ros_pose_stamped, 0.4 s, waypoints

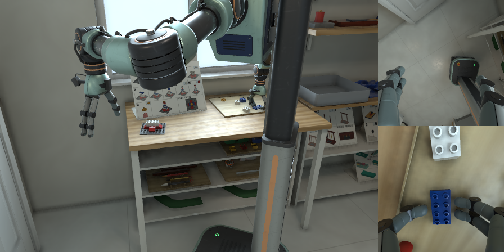R 81 -680 7, 0 0 -100, 87 -48 0, 43, tips 0 -31 129, 12 29 130, -12 30 130. L 367 395 336, 0 0 -100, 0 -100 0, 126, tips 0 75 145, 12 -74 147, -12 -74 147. Base. Camera -182 1078 717, 34 -84 -43, -93 -37 -1
right_pose: {position: {x: 0.0812, y: -0.6805, z: 0.0074}, orientation: {x: 0.861, y: 0.508, z: 0.001, w: 0.001}}
right_gripper: {position: 0.0428}
right_thumb: {thumb_x: 0.0000, thumb_y: -0.0306, thumb_z: 0.1293}
right_index: {index_x: 0.0115, index_y: 0.0289, index_z: 0.1303}
right_middle: {middle_x: -0.0115, middle_y: 0.0296, middle_z: 0.1301}
left_pose: {position: {x: 0.3674, y: 0.3951, z: 0.3361}, orientation: {x: 1.000, y: 0.000, z: -0.001, w: 0.000}}
left_gripper: {position: 0.1261}
left_thumb: {thumb_x: 0.0000, thumb_y: 0.0751, thumb_z: 0.1454}
left_index: {index_x: 0.0115, index_y: -0.0741, index_z: 0.1465}
left_middle: {middle_x: -0.0115, middle_y: -0.0741, middle_z: 0.1465}
base: {forward: 0.0000, left: 0.0000, turn_left: 0.000}

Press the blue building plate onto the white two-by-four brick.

right_pose: {position: {x: 0.0811, y: -0.6803, z: 0.0067}, orientation: {x: 0.861, y: 0.508, z: 0.001, w: 0.000}}
right_gripper: {position: 0.0320}
right_thumb: {thumb_x: 0.0000, thumb_y: -0.0246, thumb_z: 0.1293}
right_index: {index_x: 0.0115, index_y: 0.0239, index_z: 0.1302}
right_middle: {middle_x: -0.0115, middle_y: 0.0247, middle_z: 0.1301}
left_pose: {position: {x: 0.3672, y: 0.3951, z: 0.3360}, orientation: {x: 1.000, y: 0.000, z: -0.001, w: 0.000}}
